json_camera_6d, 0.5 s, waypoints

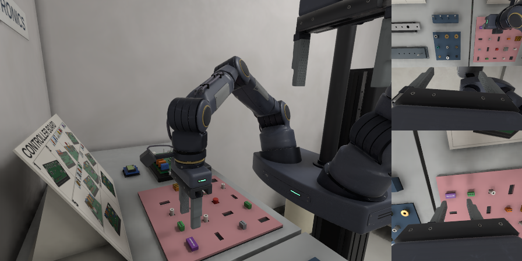R -13 187 461, 0 98 22, -44 -19 88, 48. L 198 -76 300, 0 98 21, -35 -20 91, 110. Base. Camera 347, 1 -98 -21
{"right": {"position": [-0.013, 0.187, 0.461], "rotation": [-0.897, 0.093, -0.432, -0.442, -0.194, 0.876], "gripper": 0.048}, "left": {"position": [0.198, -0.076, 0.300], "rotation": [-0.936, 0.072, -0.345, -0.352, -0.202, 0.914], "gripper": 0.110}, "base": [0.000, 0.000, 0.000]}

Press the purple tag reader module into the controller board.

{"right": {"position": [-0.008, 0.212, 0.447], "rotation": [-0.897, 0.090, -0.433, -0.442, -0.191, 0.877], "gripper": 0.048}, "left": {"position": [0.198, -0.076, 0.300], "rotation": [-0.936, 0.071, -0.345, -0.352, -0.202, 0.914], "gripper": 0.110}, "base": [0.000, 0.000, 0.000]}
